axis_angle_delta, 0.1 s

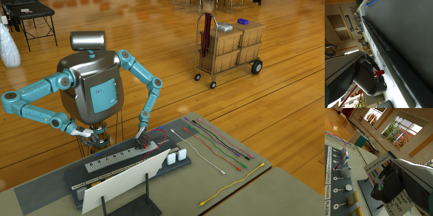R 473 -350 293, 34 16 -93, 84 39 37, 9, tips 17 30 106, 18 64 108, 7 44 74. L 478 19 54, 82 -13 -56, 15 99 0, 9, tips 17 -30 107, 18 -64 108, 6 -44 65. Base. Camera 1491 -974 1244, -56 64 -53, 75 66 0

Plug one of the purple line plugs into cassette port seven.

right position: 0.0 0.0 0.0; gripper: 0.9; thumb: 0.0 -0.1 0.0; index: 0.0 0.0 0.0; middle: 0.0 0.0 0.0
left position: 0.0 0.0 0.0; rotation: -0.20 -0.74 -0.65 0.1; gripper: 0.9; thumb: 0.0 0.0 0.0; index: -0.1 0.0 0.0; middle: 0.0 0.1 0.7
base: 0.0 0.0 0.0
